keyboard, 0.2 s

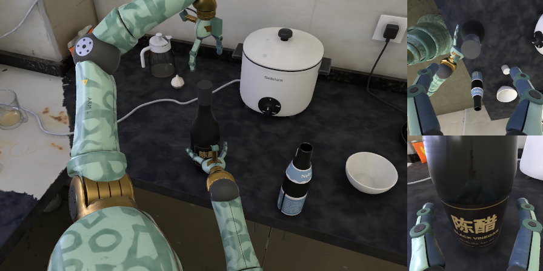R 3 672 630, -21 17 96, 98 0 21, 83, tips 0 -50 96, 0 49 97. L 2 421 657, 0 100 0, 67 0 74, 75, tips 0 43 97, 0 -43 97. Camera 763, -1 71 71, 100 1 0

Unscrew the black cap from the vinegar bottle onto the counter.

R> a3 f3 w14 L> x1
